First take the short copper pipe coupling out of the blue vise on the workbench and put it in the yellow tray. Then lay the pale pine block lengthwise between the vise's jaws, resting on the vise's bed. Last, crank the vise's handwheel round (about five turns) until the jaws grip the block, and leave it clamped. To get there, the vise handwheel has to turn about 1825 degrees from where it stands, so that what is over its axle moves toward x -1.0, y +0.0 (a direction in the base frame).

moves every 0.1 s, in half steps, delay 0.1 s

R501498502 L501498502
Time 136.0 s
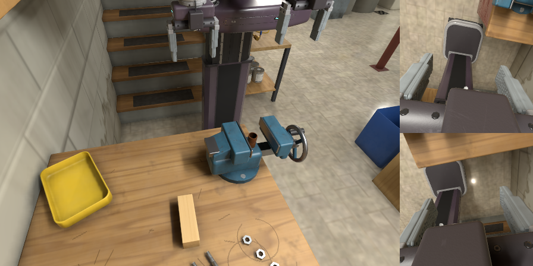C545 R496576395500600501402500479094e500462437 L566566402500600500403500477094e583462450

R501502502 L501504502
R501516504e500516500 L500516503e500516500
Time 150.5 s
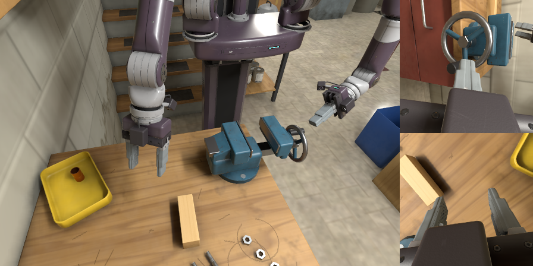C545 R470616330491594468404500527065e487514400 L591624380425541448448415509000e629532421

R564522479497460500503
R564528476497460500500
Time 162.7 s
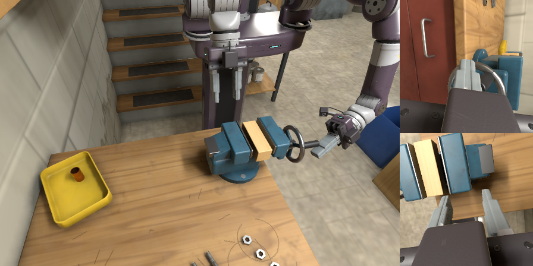C545 R517594371506594468402499479045e506486436 L586629356425541448448415508000e620545411

L467454598
L467494596
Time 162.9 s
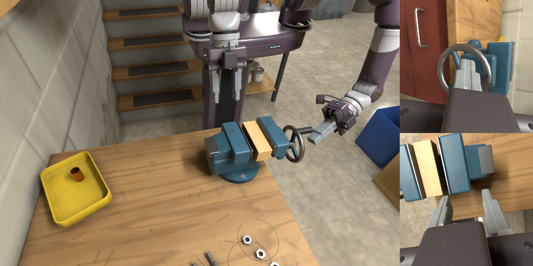C545 R517594371506594468402499479045e506486436 L584625363425541448447415508000e620536414

L471544589
L478578569
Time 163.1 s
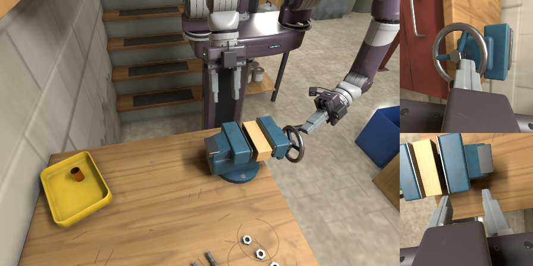C545 R516594371506594467402499479045e506486436 L581625374426541447447416509000e619532416

L487596543
L502590493501502502500
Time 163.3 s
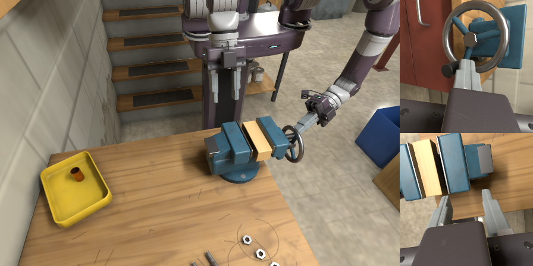C545 R517594371506594467402499479045e506486436 L579634379425540447448415509000e620539416

R498500501 L510578448
L517558419
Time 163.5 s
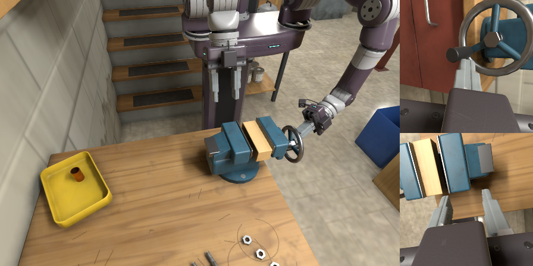C545 R517594372506594467402499479045e506486436 L580642377424539448449415510000e621549414

L521526402
L520480408
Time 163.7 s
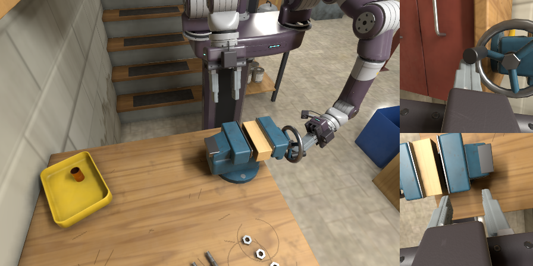C545 R517594372506594467402499479045e506486436 L581648367424540448449414509000e620557412

L515436423
L509408452
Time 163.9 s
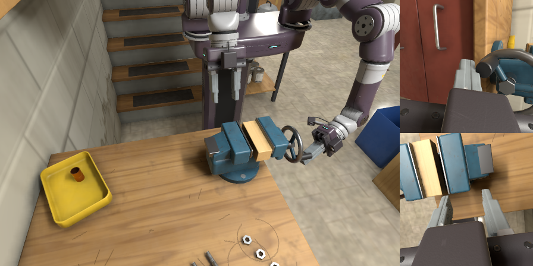C545 R517594371506594467402499479045e506486436 L583645358424540449449414509000e620558411

L499398487
R498498504 L485410532
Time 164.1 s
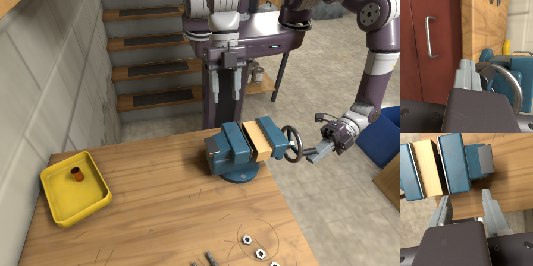C545 R517594371506594467402499479045e506486436 L585635354425540448448415509000e619551410

R497498503 L474426571
L468452594
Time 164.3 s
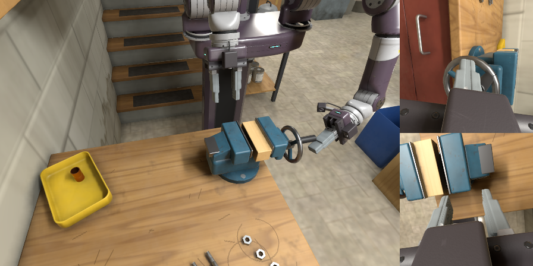C545 R517594371506594468402499479045e506486436 L584627359425541448448415508000e619541412

L466476601
L471528592
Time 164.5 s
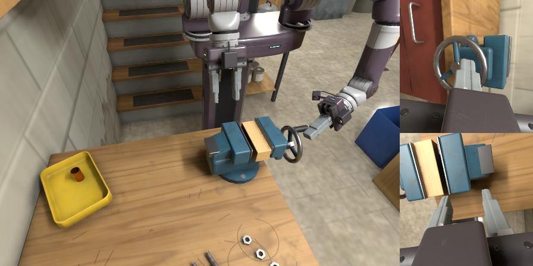C545 R517594371506594468402499479045e506486436 L581623368425541447448415509000e618534415

L480568574
L487594540
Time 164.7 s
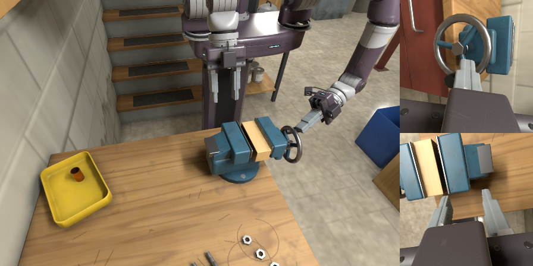C545 R516594371506594467402499479045e506486436 L579627376426540447448415509000e618534416

L497598508
L507586462
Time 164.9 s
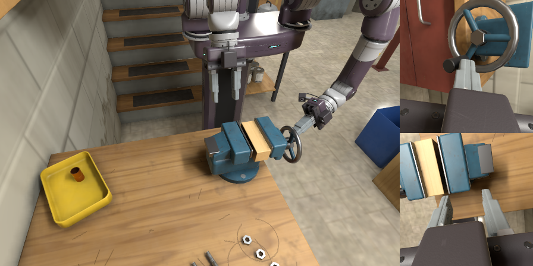C545 R517594372506594467402499479045e506486436 L578637379425540447449415509000e619543415

L513566430
L520526405
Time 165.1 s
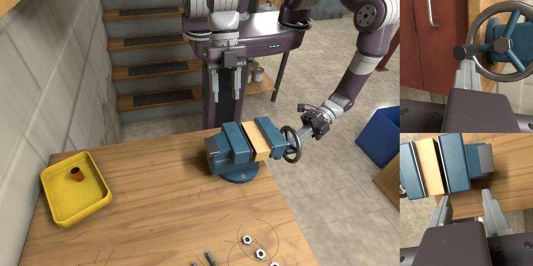C545 R517594372506594467402499479045e506486436 L579646373424539448449414509000e620553413

L521492402
L517450416
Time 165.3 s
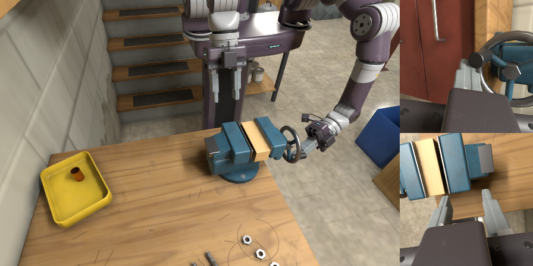C545 R517594371506594467402499479045e506486436 L581647363424540449449414509000e619558411

L513420438
L500402482
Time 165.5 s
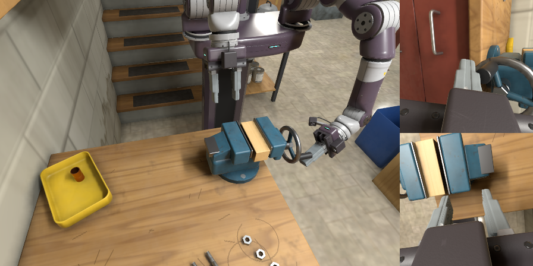C545 R517594371506594467402499479045e506486436 L583642355424540448449415509000e618556410

L487404525
L474420565
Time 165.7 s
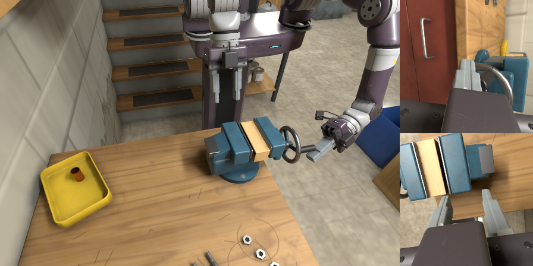C545 R517594371506594467402499479045e506486436 L583632354425540448448415509000e618548411

L469440589
L468470594
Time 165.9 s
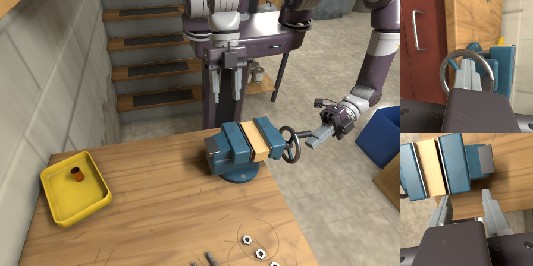C545 R517594371506594468402499479045e506486436 L582625362425541448448415508000e618538413

L471502589
L478528569
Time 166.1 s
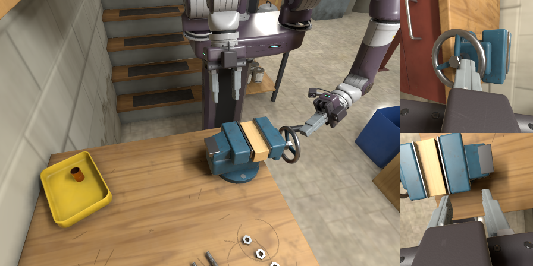C545 R517594371506594467402499479045e506486436 L579623368426541447447415509000e617532416

L486538547
L494528529
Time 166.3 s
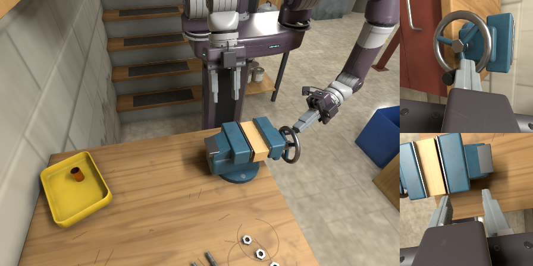C545 R516594371506594467402499479045e506486436 L577626376425540447448415509000e617534416

hold
L498502507
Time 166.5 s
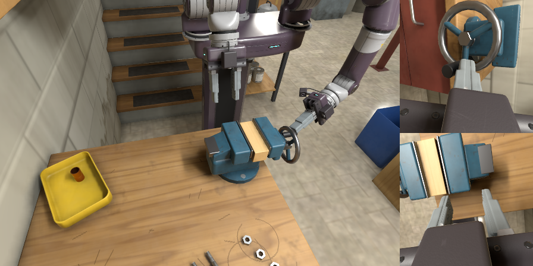C545 R517594371506594467402499479045e506486436 L576629378425540448448415509000e618537416

hold
L497502505
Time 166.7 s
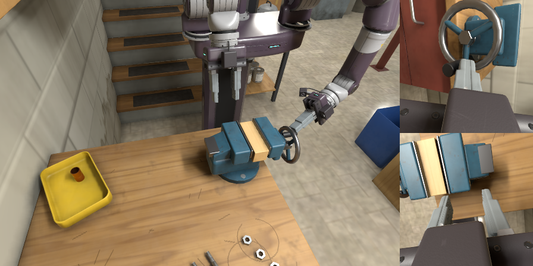C545 R517594371506594467402499479045e506486436 L576629379425540448448415509000e618537416

L489516512
L483534517
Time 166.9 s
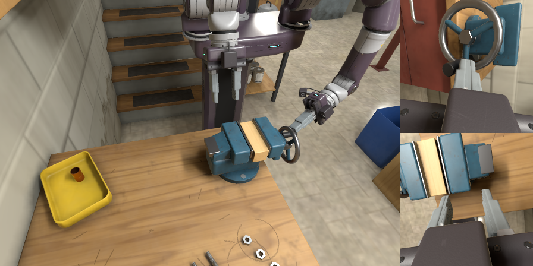C545 R517594371506594467402499479045e506486436 L576629379425540448448415509000e618537416

L486558515
L493574501
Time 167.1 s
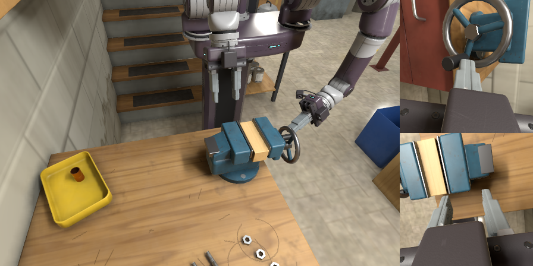C545 R517594371506594467402499479045e506486436 L575634380425540448449415509000e617541415

L503576470
L513562433
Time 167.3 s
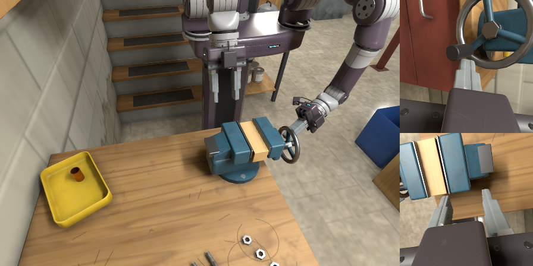C545 R517594371506594467402499479045e506486436 L574642380424540448449414509000e617548414

L519538409
L520512405
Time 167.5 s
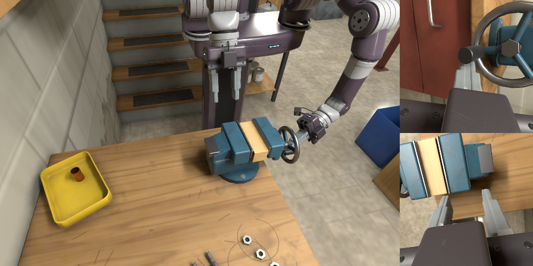C545 R517594372506594467402499479045e506486436 L576648372424540449449414509000e617556412

L520472413
L516436427
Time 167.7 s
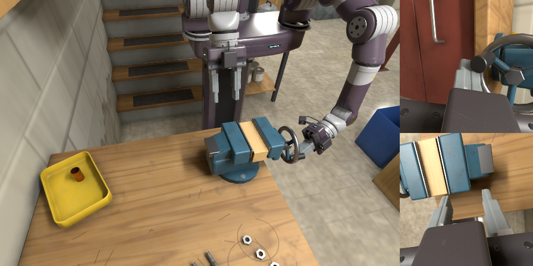C545 R517594371506594467402499479045e506486436 L578648362424540449449414509000e616559410

L510410454
L501402486
